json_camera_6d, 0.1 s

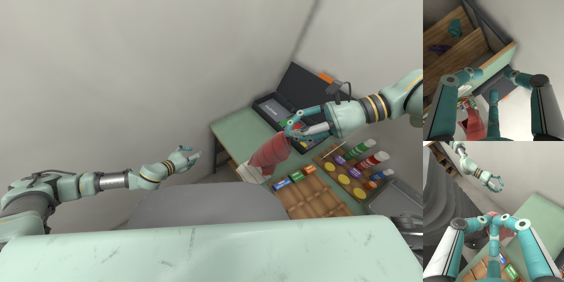R 220 -24 414, -76 27 59, 51 -30 80, 0, tips 0 -11 144, 6 3 142, -4 4 142. L -81 61 689, 53 -26 81, -67 -72 21, 44, tips 0 30 147, 26 -15 146, -26 -15 146. Base. Head -3 56. Camera 1492, 0 -55 -83
{"right": {"position": [0.220, -0.024, 0.414], "rotation": [-0.396, -0.914, -0.087, 0.513, -0.299, 0.805], "gripper": 0.000, "thumb": [0.000, -0.011, 0.144], "index": [0.006, 0.003, 0.142], "middle": [-0.004, 0.004, 0.142]}, "left": {"position": [-0.081, 0.061, 0.689], "rotation": [-0.523, 0.651, 0.551, -0.666, -0.715, 0.212], "gripper": 0.044, "thumb": [0.000, 0.030, 0.147], "index": [0.026, -0.015, 0.146], "middle": [-0.026, -0.015, 0.146]}, "base": [0.000, 0.000, 0.000], "head": [-0.052, 0.979]}

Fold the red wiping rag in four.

{"right": {"position": [0.218, -0.023, 0.413], "rotation": [-0.397, -0.914, -0.088, 0.513, -0.300, 0.804], "gripper": 0.018, "thumb": [0.000, 0.011, 0.130], "index": [-0.018, -0.010, 0.123], "middle": [0.018, -0.011, 0.122]}, "left": {"position": [-0.083, 0.062, 0.688], "rotation": [-0.522, 0.651, 0.551, -0.667, -0.714, 0.212], "gripper": 0.044, "thumb": [0.000, 0.030, 0.147], "index": [0.026, -0.015, 0.146], "middle": [-0.026, -0.015, 0.146]}, "base": [0.009, -0.021, -0.095], "head": [-0.052, 0.979]}
